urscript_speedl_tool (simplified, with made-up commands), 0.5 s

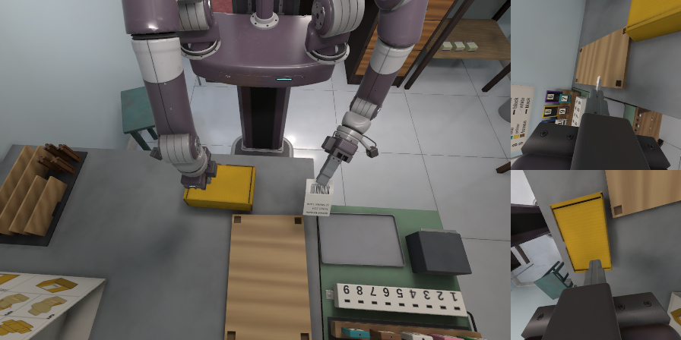R -146 612 279, 1 99 14, -9 14 -99, 0. L 175 619 278, -47 54 -70, 4 80 60, 0. Base. Camera 799, -1 89 45, 100 1 0

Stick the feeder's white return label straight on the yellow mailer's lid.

right: speedl(in_tool([-0.001, 0.000, 0.000, 0.00, 0.00, 0.00]), a=5)
right: rq_move(255)
left: speedl(in_tool([0.278, 0.018, 0.113, -0.16, 0.00, -0.06]), a=5)
left: rq_move(255)
set_base([0.000, 0.000, 0.000])
